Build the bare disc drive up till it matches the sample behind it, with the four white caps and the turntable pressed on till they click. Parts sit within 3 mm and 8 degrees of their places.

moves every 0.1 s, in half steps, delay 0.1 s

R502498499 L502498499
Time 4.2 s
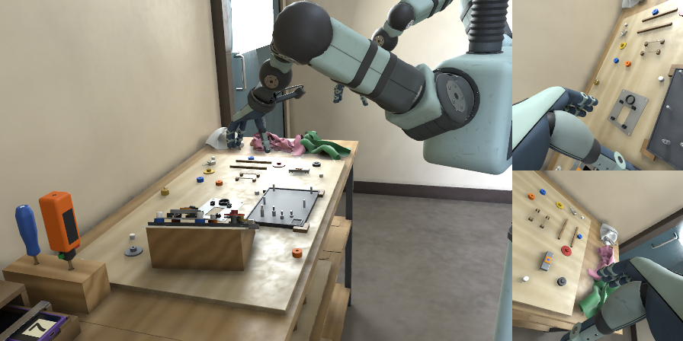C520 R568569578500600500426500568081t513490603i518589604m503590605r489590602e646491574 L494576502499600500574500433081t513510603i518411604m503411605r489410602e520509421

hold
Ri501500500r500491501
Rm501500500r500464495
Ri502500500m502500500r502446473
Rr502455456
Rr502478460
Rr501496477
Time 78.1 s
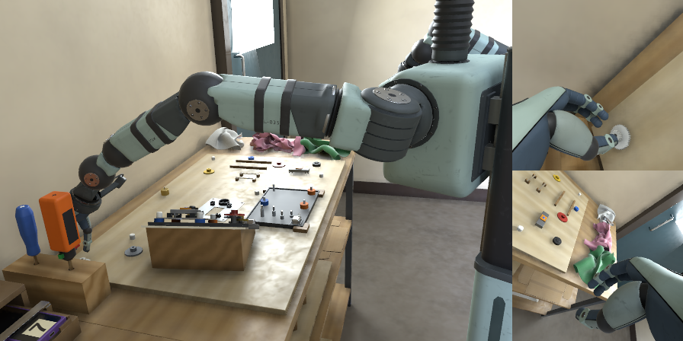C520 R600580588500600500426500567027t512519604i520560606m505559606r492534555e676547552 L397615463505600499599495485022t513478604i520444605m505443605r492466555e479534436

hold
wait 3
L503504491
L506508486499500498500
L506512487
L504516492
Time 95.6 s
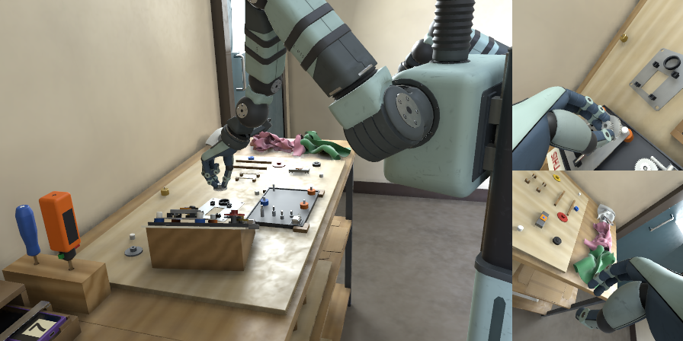C520 R600580588500600500426500567027t512519604i520560606m505559606r492534555e676547552 L480594491498600499592501461007t512469604i520449606m506450605r491465549e512488447

L603518526500508500500e553502569
L598528525500508500500
L592546525497508499500
L583560522497506499500
L564558517500506500500e523554572
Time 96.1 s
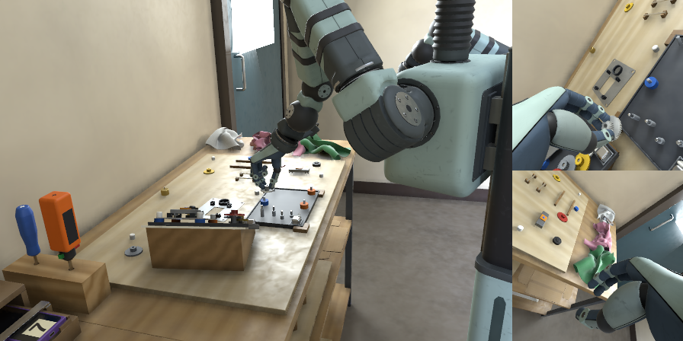C520 R600580588500600500426500567027t512519604i520560606m505559606r492534555e675547553 L507602499498600497589500454007t512469604i520449606m506450605r491465549e527493468

L548548512e492558553
L529538505502502499500e476554537
L513530502e476544524
L506518498e485526513
hold
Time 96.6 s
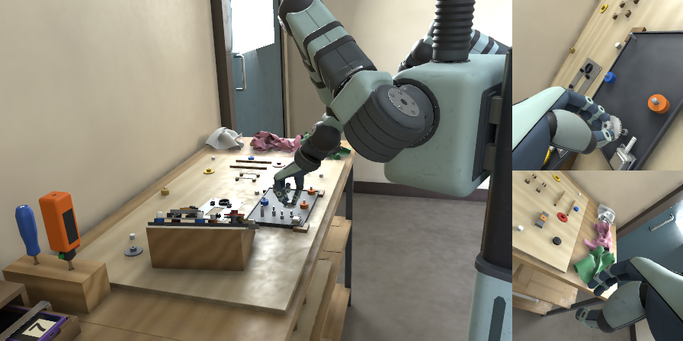C520 R599580588500600500426500567027t512519604i520560606m505559606r492534555e675547553 L516614502498600498588501452007t512469604i520449606m506450605r491465549e523506477

hold
L499498498
hold
hold
L497500497
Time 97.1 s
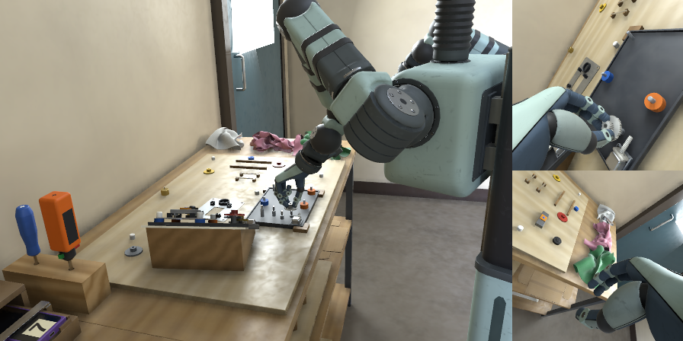C520 R600580588500600500426500567027t512519604i520560606m505559606r492534555e675547553 L516614502498600498588501452007t512469604i520449606m506450605r491465549e523506477

hold
hold
hold
L503502497e494508502
L505506496e489514504
L501508496e484518503
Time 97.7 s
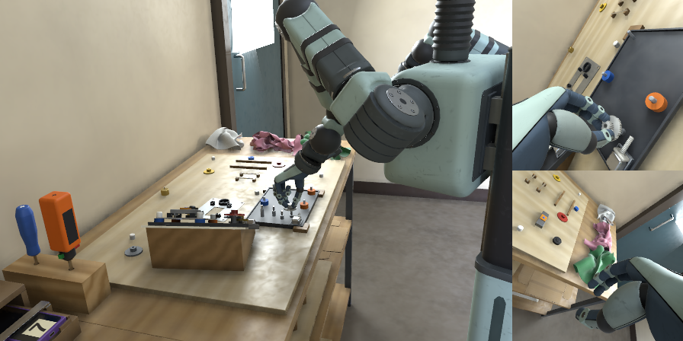C520 R600580588500600500426500567027t512519604i520560606m505559606r492534555e675547553 L516615502498600498588501452007t512469604i520449606m506450605r491465549e522507478

L497508497e482516504
L497508497e489512504
L501508496e497510505
L501510497t502494498m499500500
L501512497t502493498i499504498m499501500
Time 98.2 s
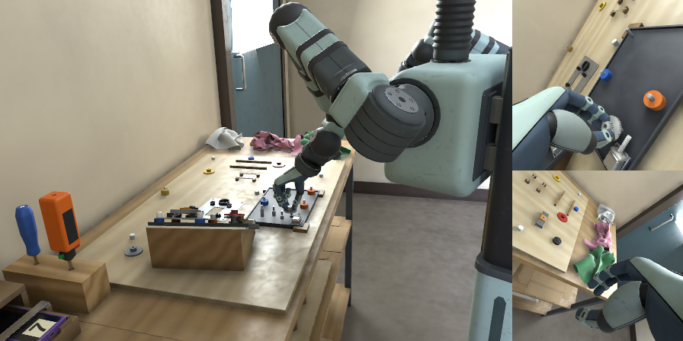C520 R600580588500600500426500567027t512519604i520560606m505559606r492534555e675547553 L516616501498600498588501452007t512469604i520449605m506450605r491465549e519509478

hold
Lr500499499
Lt503493498
hold
hold
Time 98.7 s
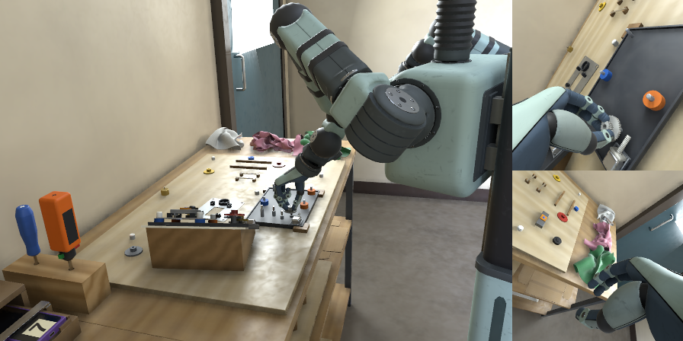C520 R600580588500600500426500567027t512519604i520560606m505559606r492534555e675547553 L516616502498600498588501452007t512470604i519449604m505451605r491464548e519509478

L503506497
L503502497
L505498496
L505494496
L501498497t502494498i500505499
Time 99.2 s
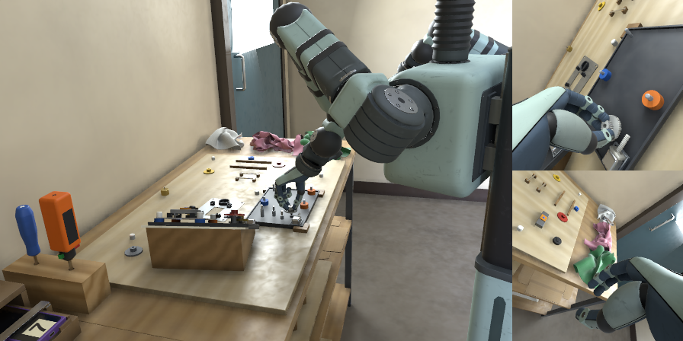C520 R600580588500600500426500567027t512519604i520560606m505559606r492534555e675547553 L516616502498600498588501452007t513469604i519448605m505451605r491464548e520509478

L497502497t501494498
L497506497
L499506496i499506498
L499508498i499505499m500502499
L499508498
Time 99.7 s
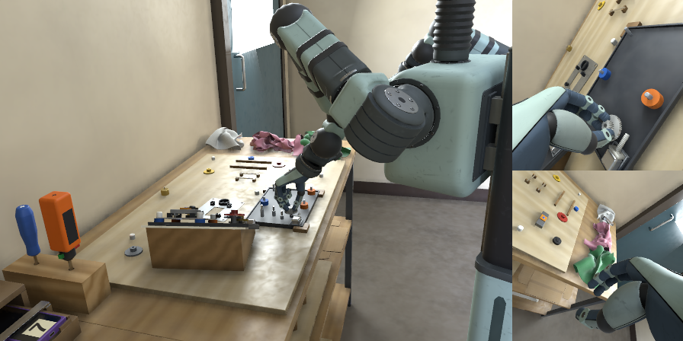C520 R600580588500600500426500567027t512519604i520560606m505559606r492534555e675547553 L516617501498600498588501452007t513469604i520449605m505451605r491464548e520510479

hold
hold
Lt501495498m500499500
Lt501496499
Li499504498r500501501
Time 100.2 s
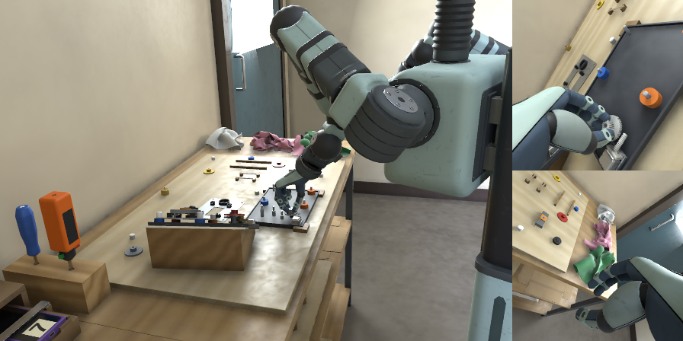C520 R600580588500600500426500567027t512519604i520560606m505559606r492534555e675547553 L516617501498600498588501452007t513469604i520449606m505451604r491464548e520510479

L501502497
L501506497i499504499
hold
L499502496
hold
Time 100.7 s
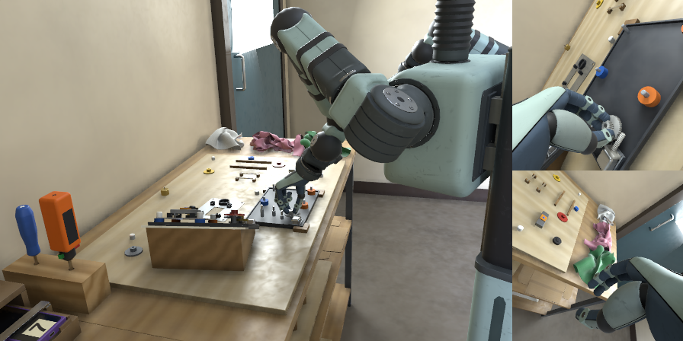C520 R600580588500600500426500567027t512519604i520560606m505559606r492534555e675547553 L516618501498600498588501452007t513469604i520448606m505451604r491465549e520511480

hold
Lm500501500
hold
Lt500498499i499502499
Lt499500500i500499500m500499500
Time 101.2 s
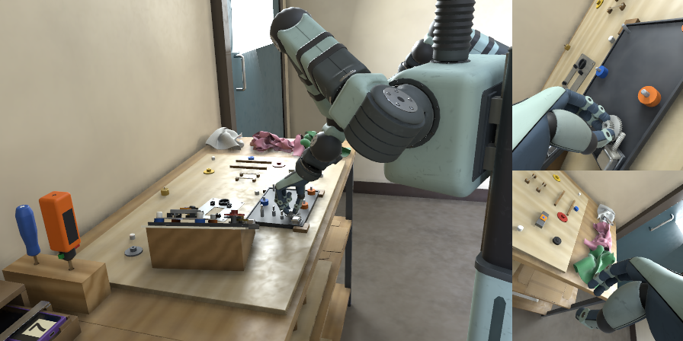C520 R600580588500600500426500567027t512519604i520560606m505559606r492534555e675547553 L516619501498600498588501452007t513469604i520448606m505452604r491465549e520511480

Lt500501500
Li500499500m500498500
Lt500501500i500499500m500498500
Lt500501500i500499500m500498500
Lt500504500i500496500m500495500
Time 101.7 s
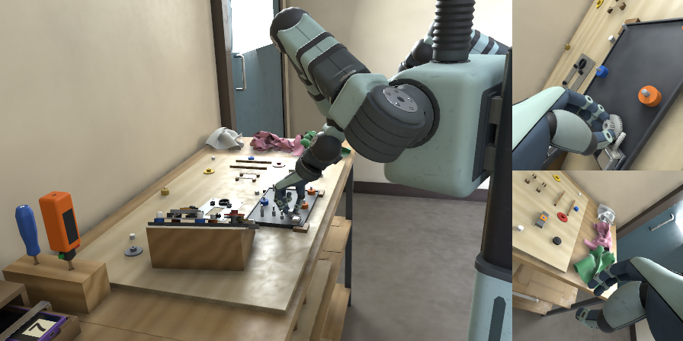C520 R600580588500600500426500567027t512519604i520560606m505559606r492534555e675547553 L516619501498600498588501452011t513471604i520446606m505450604r491465549e520511480

Li500497500m500496500
hold
hold
L499492498
L499478498
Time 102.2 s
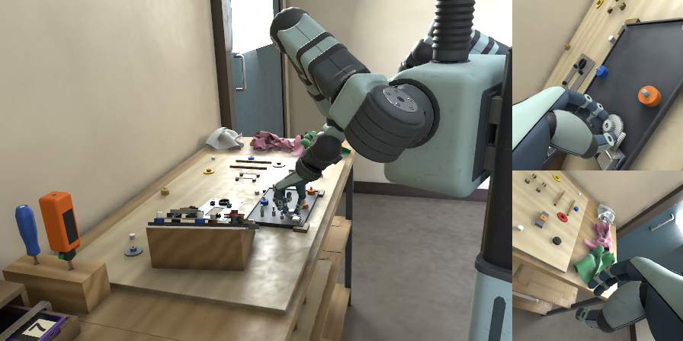C520 R600580588500600500426500567027t512519604i520560606m505559606r492534555e675547553 L516618501498600498588501452018t513475604i520444606m505446604r491465549e520511479

L501468497
L501462497t500501500r500501503
L499464498t500502500i500501500m500499501r500501504
L499472498r500501505
L501482497
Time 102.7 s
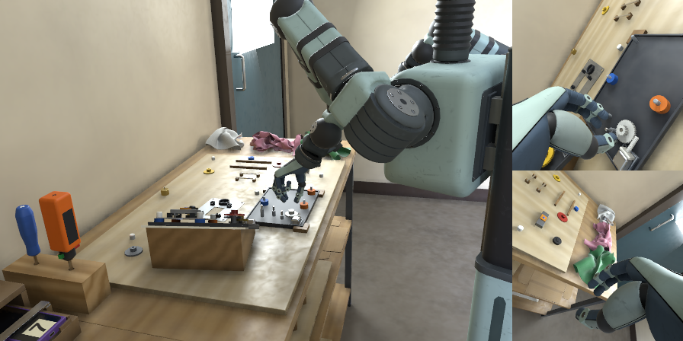C520 R600580588500600500426500567027t512519604i520560606m505559606r492534555e675547553 L516609501498600498588501452019t513476604i520444606m505445605r491466553e520503474

L501492497
hold
L499498498r500500501
hold
B501498500
B504491500
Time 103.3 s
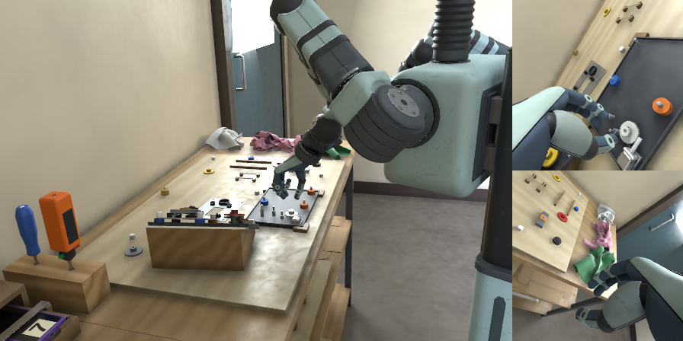C520 R600580588500600500426500567027t512519604i520560606m505559606r492534555e676547553 L516608501498600498588501452019t513476604i520444606m505445605r491466555e520502473

B509481500
B513472499
B517463499
B521456499
B524450499
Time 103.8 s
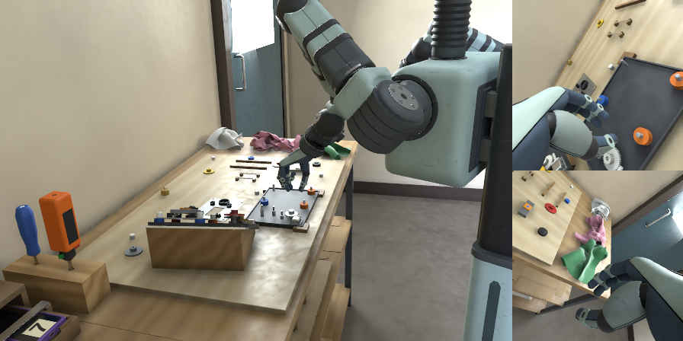C520 R605580605500600500426500567027t512519604i520560606m505559606r492534555e681547570 L521608519498600498588501452019t513476604i520444606m505445605r491466555e525502491

B525446498
B526443499
B527442499
B526444499
B525446498
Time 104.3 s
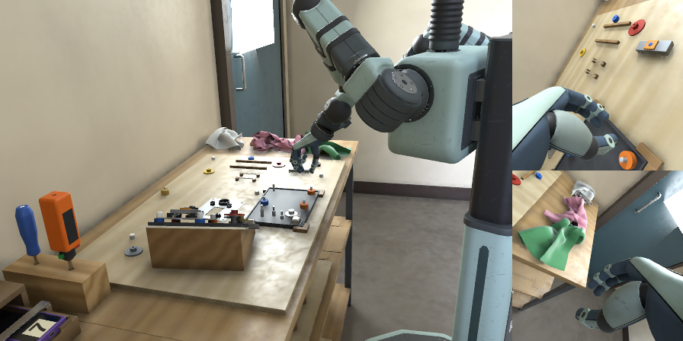C520 R617580637500600500426500567027t512519604i520560606m505559606r492534555e692547601 L532608552498600498588501452019t513476604i520444606m505445605r491466555e536502523

B523451499
B520457499
B516464499
B513472499
B509482500
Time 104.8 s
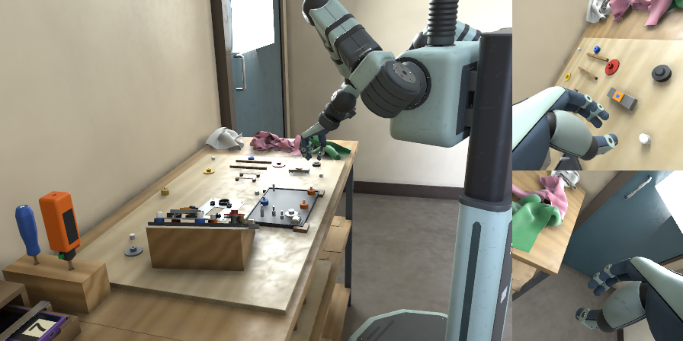C520 R625580660500600500426500568027t512519604i520560606m505559606r492534555e700547624 L540608575498600498587501451019t513476604i520444606m505445605r491466555e543502546

hold
hold
hold
hold
hold
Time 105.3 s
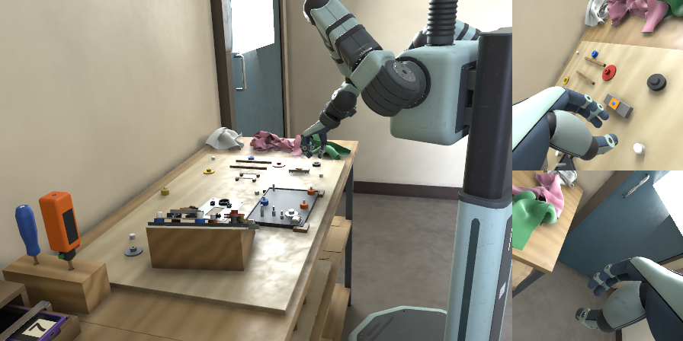C520 R625579661500600501426500568027t512519604i520560606m505559606r492534555e700547626 L540608576498600498587501452019t513476604i520444606m505445605r491466555e544502548

hold
hold
hold
hold
hold
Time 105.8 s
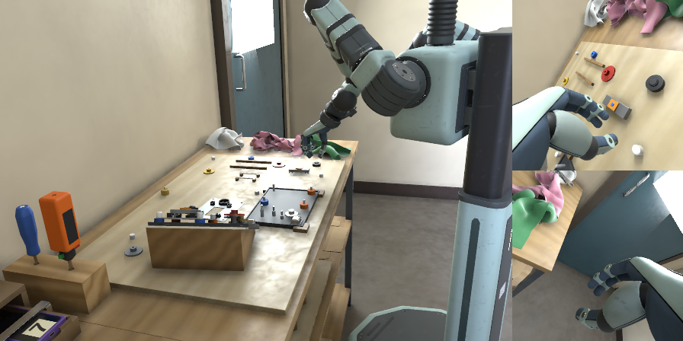C520 R625580662500600500426500568027t512519604i520560606m505559606r492534555e700547626 L540608576498600498587501451019t513476604i520444606m505445605r491466555e544502548

L487496511t500501500i500499500m500499500
L471494526t500505500i500496500m500495500
L452494540t500507500i500494500m500493500
L437494554501500497500
L428494563
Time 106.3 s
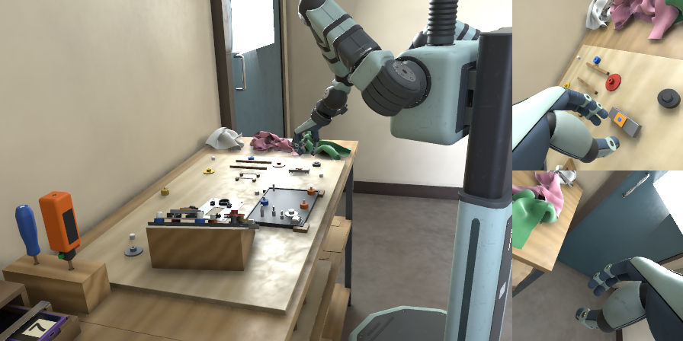C520 R625580662500600500426500568027t512519604i520560606m505559606r492534555e700547626 L531607585499600498587500452031t513482604i520439606m505439605r491466555e537503544

L423496567501498497500
L421502569
L423508569501500497500
L424516566
L423520567
